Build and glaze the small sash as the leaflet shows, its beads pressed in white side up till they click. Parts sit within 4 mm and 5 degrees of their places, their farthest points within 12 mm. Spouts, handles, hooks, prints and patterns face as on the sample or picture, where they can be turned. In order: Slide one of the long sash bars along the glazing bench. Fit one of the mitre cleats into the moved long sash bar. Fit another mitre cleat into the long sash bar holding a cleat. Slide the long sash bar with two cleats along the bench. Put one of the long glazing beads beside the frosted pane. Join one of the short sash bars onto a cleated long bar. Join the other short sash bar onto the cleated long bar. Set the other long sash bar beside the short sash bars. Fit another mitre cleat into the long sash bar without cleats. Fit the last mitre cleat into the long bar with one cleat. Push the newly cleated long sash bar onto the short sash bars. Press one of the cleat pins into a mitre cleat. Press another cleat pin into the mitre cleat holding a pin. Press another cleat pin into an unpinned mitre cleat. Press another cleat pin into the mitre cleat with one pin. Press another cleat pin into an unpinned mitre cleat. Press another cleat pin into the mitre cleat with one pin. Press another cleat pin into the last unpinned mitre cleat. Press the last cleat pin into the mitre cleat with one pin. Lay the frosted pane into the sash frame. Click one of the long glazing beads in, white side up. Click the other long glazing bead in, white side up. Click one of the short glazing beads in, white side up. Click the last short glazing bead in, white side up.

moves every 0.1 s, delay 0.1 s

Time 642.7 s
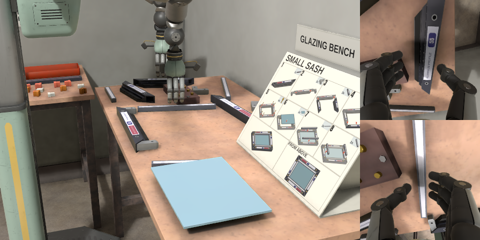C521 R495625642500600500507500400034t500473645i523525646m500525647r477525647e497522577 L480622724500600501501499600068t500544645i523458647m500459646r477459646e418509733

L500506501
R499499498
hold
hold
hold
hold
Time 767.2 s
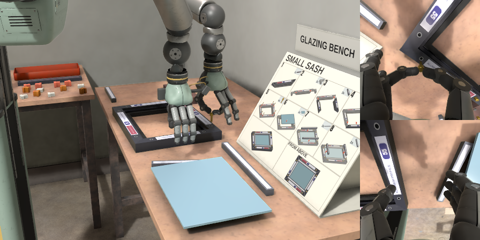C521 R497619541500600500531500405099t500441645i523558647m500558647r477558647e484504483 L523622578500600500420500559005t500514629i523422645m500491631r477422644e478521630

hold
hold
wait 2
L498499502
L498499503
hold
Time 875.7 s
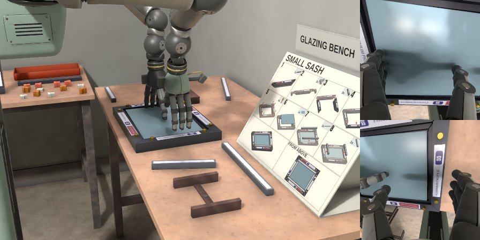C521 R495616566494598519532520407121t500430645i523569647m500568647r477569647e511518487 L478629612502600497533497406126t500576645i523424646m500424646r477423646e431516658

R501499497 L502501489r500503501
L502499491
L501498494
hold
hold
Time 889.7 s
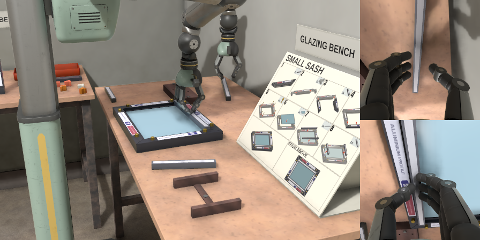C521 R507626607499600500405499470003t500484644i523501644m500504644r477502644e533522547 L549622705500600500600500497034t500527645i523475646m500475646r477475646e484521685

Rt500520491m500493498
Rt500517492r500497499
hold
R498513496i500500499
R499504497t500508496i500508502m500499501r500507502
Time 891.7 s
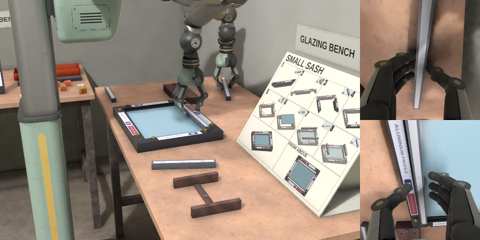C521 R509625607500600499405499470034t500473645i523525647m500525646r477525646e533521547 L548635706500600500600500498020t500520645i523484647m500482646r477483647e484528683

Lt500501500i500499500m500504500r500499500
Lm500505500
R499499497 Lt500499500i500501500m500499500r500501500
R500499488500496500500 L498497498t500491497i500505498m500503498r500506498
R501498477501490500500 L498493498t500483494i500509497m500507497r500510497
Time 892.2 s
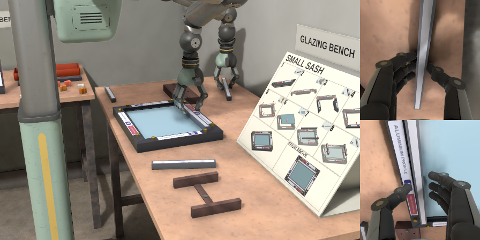C521 R509624606500600499405499469034t500473645i523525647m500525646r477525646e533521547 L548635706500600501600500497018t500521645i523485647m500485647r477485647e484528683

R501497463501484500500e510490470 L498484498t500478491i500511496m500511496r500512496
R501496451500480500500e510487464 L497476497t500480491i500511496
R501496445500477500500e509486458 L493468492500499500500i500512496m500511496r500512496
R501496446500477500500e507489454 L488467484
R502496445500477500500e504488452 L480477472500498500500r500512495
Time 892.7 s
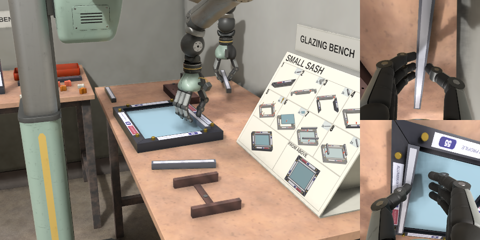C521 R510623580500600500424500435034t500473645i523525647m500525646r477525646e538514525 L546622703500600501600500498015t500518644i523486646m500486646r477486647e478518692

R502496446500477500500e501489450 L473490461500497500500
R502496445500476500500e497490447 L469497455500496500500
R501496446500477500500e494493444 L469498453500496500500
R501496445500477500500e487501435 L469500452499496501500
R502496446500477500500e478509430 L469500452499496501500
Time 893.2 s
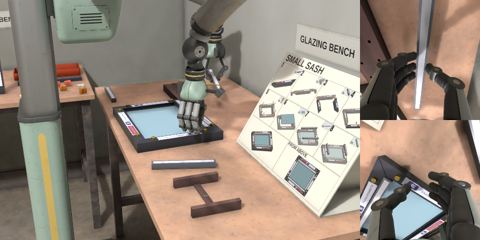C521 R510621554500600500455500411034t500473645i523525647m500525646r477525646e537510501 L532619683501600501600499505015t500518644i523486647m500486646r477486647e468517701

R502497446500476500500e471508430 L468500452500496500500
R502497448500477500500e465505435 L468500453500496500500
R501499453500479500500e462506442 L468500453499496500500
R501501462500483500500e467505456 L469500454499496500500e509497493
R501505476499489500500 L470500455500496501500e515493491
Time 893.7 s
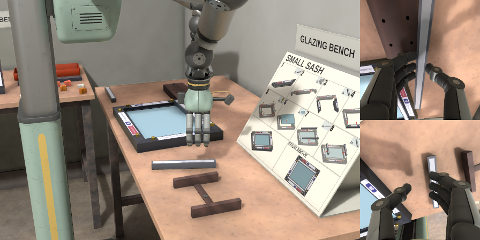C521 R511620526500600501495501400034t500473645i523525647m500525646r477525646e520513464 L515619656501600501599499513015t500518644i523486647m500486646r477486647e465519703

R501508488499494499500 L470500455500496501500e521493485
R500506496 L469501455500496500500e521498484
R499501499500500500500 L470500456499496500500e523497480
L469500455499496500500e527496475
L469500455500496500500
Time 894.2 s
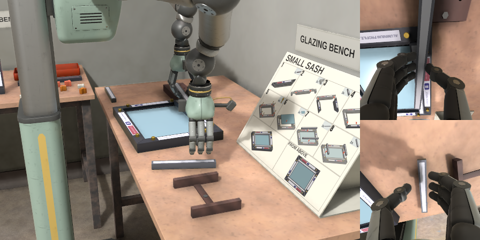C521 R512623521500600500502500400034t500473645i523525647m500525646r477525646e514515457 L498620631500600500598500520015t500518644i523486647m500486646r477486647e476517695

R499500500 L468500454500496501500e531504463
L469500454500496500500e533500458
L469500455500496500500e531502454
L470500457500497500500e530497448
L474500462499497500500e523497451
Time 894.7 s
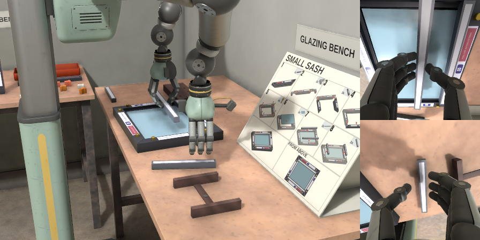C521 R512623521500600500502500400034t500473645i523525647m500525646r477525646e514514457 L481620606500600500596500527015t500518644i523486647m500486646r477486647e493517674

L479499470500497500500
L484499479e510502470
L490500488499499500500e505497481
L495499495499499500500e502496491
L498499499e500498497
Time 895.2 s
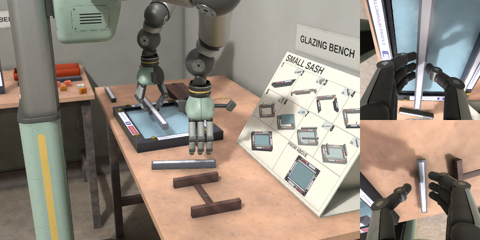C521 R512623521500600500502500400034t500473645i523525647m500525646r477525646e514515458 L473620593500600500595500530015t500518644i523486647m500486646r477486647e501517653

Le499501501
hold
hold
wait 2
R499499502 L500499501
L500500502
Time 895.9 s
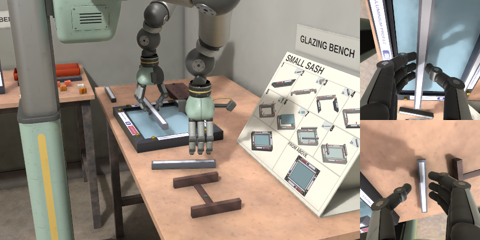C521 R512623521500600500502500400034t500473645i523525647m500525646r477525646e514515458 L473620593500600500595500531015t500518644i523486647m500486646r477486647e501517652

R498499502 L500500502
hold
hold
hold
B494501500
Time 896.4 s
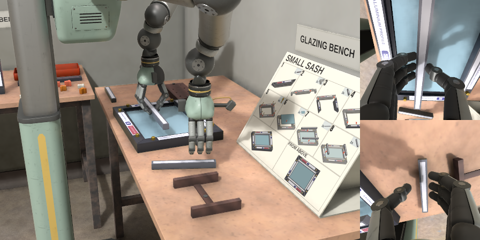C521 R512623522500600500502500400034t500473645i523525647m500525646r477525646e515515458 L473620593500600500595500531015t500518644i523486647m500486646r477486647e501517653

B481501501
B470502502
B468502502
B479502500
hold
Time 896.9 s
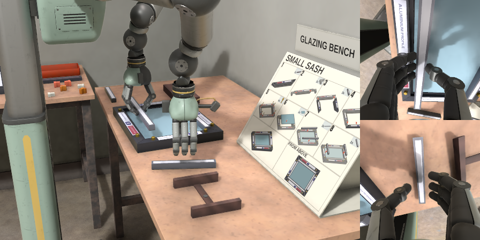C521 R499622519501600500503500400034t500473645i523525647m500525646r477525646e505515456 L460620590501600500595500531015t500518644i523486647m500486646r477486647e491517650

L507502503
hold
hold
hold
hold
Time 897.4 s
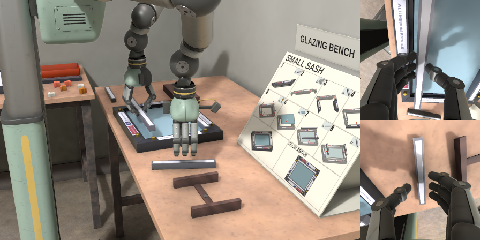C521 R501623520500600500503500400034t500473645i523525647m500525646r477525646e503515456 L462620591499600500595501531015t500518644i523486647m500486646r477486647e489517651

hold
hold
hold
hold
L498502498497500499500
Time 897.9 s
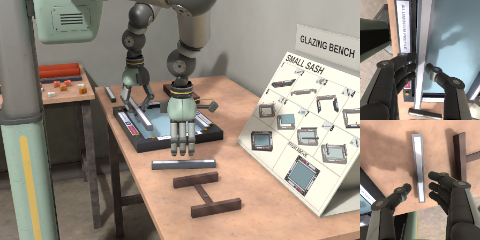C521 R500623519500600500502500400034t500473645i523525647m500525646r477525646e503515456 L461620591500600500595500531015t500518644i523486647m500486646r477486647e489517651

L497506496495499499500
L497511498495499499500
L497514499496499499500
L496509504
L495503508500500500500
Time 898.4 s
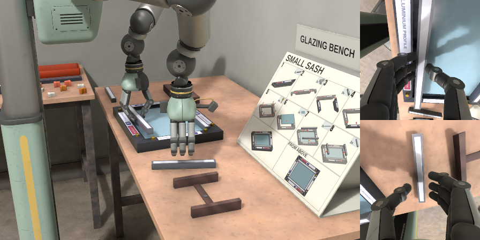C521 R500623519500600500502500400034t500473645i523525647m500525646r477525646e503515456 L460625590501600493595501533015t500518644i523486647m500486646r477486647e487522655

L497503506503500501500
L499506500505500502500
L497504497504500501500
L495500497502500500500
hold
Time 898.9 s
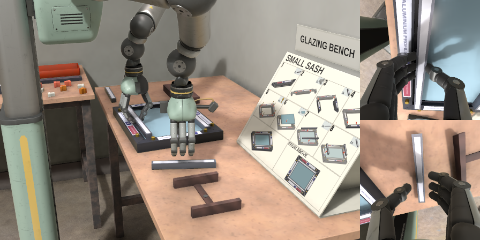C521 R500623519500600500502500400034t500473645i523525647m500525646r477525646e503515456 L459627590500600498595501532015t500518644i523486647m500486646r477486647e488523652

hold
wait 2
Lt500481492i500512495r500512495
hold
hold
L498500500
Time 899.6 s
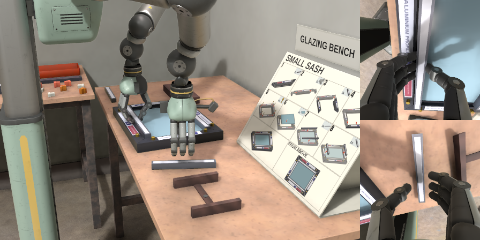C521 R500623519500600500502500400034t500473645i523525647m500525646r477525646e503515456 L458627590500600499595501532015t500519644i523486646m500486646r477487646e488524651

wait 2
L499499500t500486495i500509497m500508497r500509497
Lt500495498i500503499m500503499r500503499
Lt500501500i500499500m500499500r500499500
hold
Li500499500m500499500r500499500
L499498500t500500499i500499500m500499500r500499500
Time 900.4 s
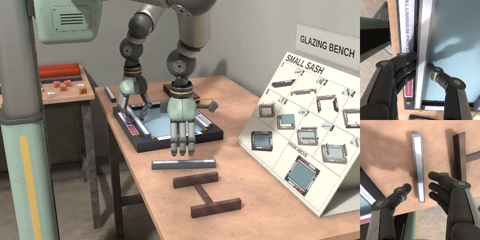C521 R500623519500600500502500400034t500473645i523525647m500525646r477525646e503515456 L458627590500600499595501532018t500521645i523485647m500485646r477485647e488524650

L500494500t500502500i500498500m500498500r500498500
L501491501t500501500i500502500m500502500r500502500
L501493501i500505500m500505500r500505500
L500497501
Li500505500m500505500r500506500
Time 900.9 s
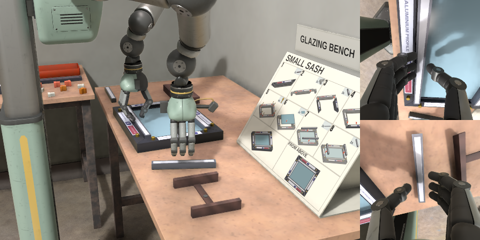C521 R500623519500600500502500400034t500473645i523525647m500525646r477525646e503515456 L459625590500600499595501532018t500522645i523487647m500487647r477487647e488522651

L499500501i500505500m500505500r500506500
L499501500i500505500m500505500r500506500
L498502500i500506500m500505500r500505500
L498504501t500496499i500502499m500502499r500503499
L499506502t500485495i500507497m500506497r500507497
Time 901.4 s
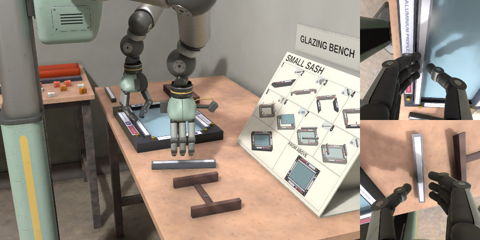C521 R500623519500600500502500400034t500473645i523525647m500525646r477525646e503515456 L459625590500600499595501532011t500522645i523494647m500494647r477495647e488522651

L500509502t500476490i500510495m500510495r500511495
L500512503t500477489i500510495m500510495r500510495
L500513503i500508497m500508497
L498514502
L497514502t500484492i500501500m500508499
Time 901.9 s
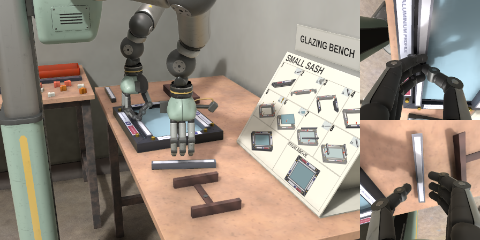C521 R500623519500600500503500400034t500473645i523525647m500525646r477525646e503515456 L460627590501600499595500532000t500512641i523505641m500498642r477507641e488523651

hold
hold
L498504501
L500496501
L506494502
L512496504500499500500t500485493i500501500m500511496r500501500
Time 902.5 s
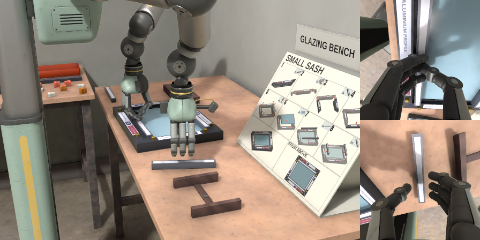C521 R500623519500600500502500400034t500473645i523525647m500525646r477525646e503515456 L460626590500600499595500533000t500509641i523506641m500497644r477507640e488523651

L515499505i500502500e499490508
L515503505501499500500t500507505i500490506m500500502r500489507e499495505
L509503504t500504504m500501501r500488506e499499503
Lm500501501
Lt500498501
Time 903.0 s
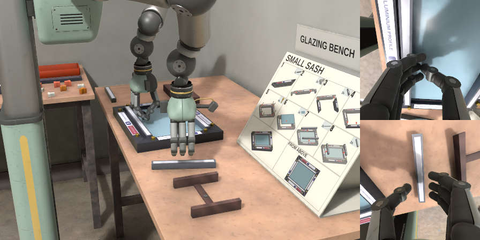C521 R500623519500600500502500400034t500473645i523525647m500525646r477525646e503515456 L467626593500600500594500534000t500511643i523500645m500495647r477500645e488520654

Lt500497501
L497504500t500496500
L494509499t500496500
L492508499t500493497i500503499m500505498r500504499
L492504498t500497498i500501499m500503498r500502499
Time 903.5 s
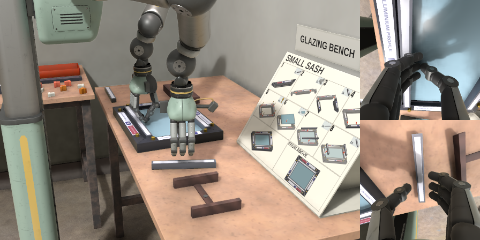C521 R500623519500600500502500400034t500473645i523525647m500525646r477525646e503515456 L466628592500600500594500534000t500509645i523496647m500494647r477496646e487521654

L496502499m500502499r500501500
L501500501
L502494502
L498486501t500498499m500502499
L490487497t500498499
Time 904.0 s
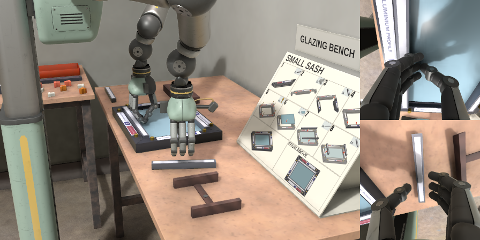C521 R500623519500600500502500400034t500473645i523525647m500525646r477525646e503515456 L466628592499600500594500534000t500509644i523498646m500495647r477497646e487522654

L482495494
L482500494m500503499
L487501496
L493503499t500497499
R499499501 L497505501
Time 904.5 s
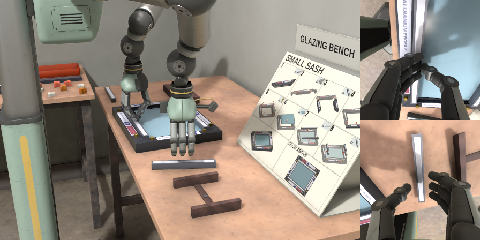C521 R500623519500600500502500400034t500473645i523525647m500525646r477525646e503515456 L459625590500600500594500534000t500509644i523498646m500494647r477497646e489522649

L499508502m500503499
L500513503t500498499
L500516504m500501500
L501519504t500491496i500502500m500503500r500501500
L502520505t500482491i500507498m500508498r500506498
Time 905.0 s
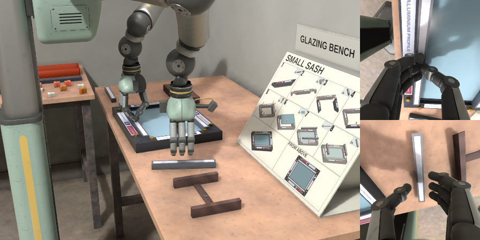C521 R499623519500600500503500400034t500473645i523525647m500525646r477525646e503514456 L458626589500600499594500534000t500510644i523499644m500497644r477500644e488523650

Lt500474486i500510496m500512496r500509496
L500500501500500500500i500512496m500513496r500510496
hold
R499498501 L498502500t500480488i500501499r500502499
Lt500482489
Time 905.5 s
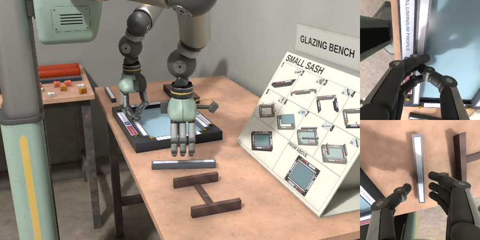C521 R500623519500600500502500400034t500473645i523525647m500525646r477525646e503515456 L458625589500600499594501533000t500503642i523510641m500492646r477509640e488523649

hold
L498502501
L499501501t500483489m500517493
L499500501m500516493
L499499501t500484488
